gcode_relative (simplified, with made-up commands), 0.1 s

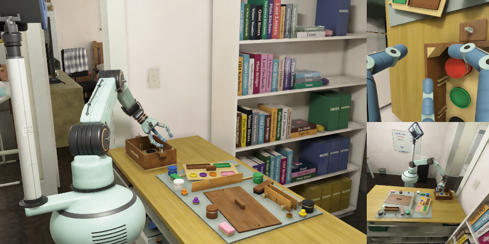R 434 -474 941, -40 -60 -69, 44 54 -72, 65, tips 0 -40 147, 35 20 146, -35 20 146. Base. Camera -1316 240 1586, 87 -41 -28, -43 -90 -1

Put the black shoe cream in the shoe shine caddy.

G91 G1 X-21.8 Y-9.7 Z-0.2 A0.4 B0.0 C0.4 S65.6
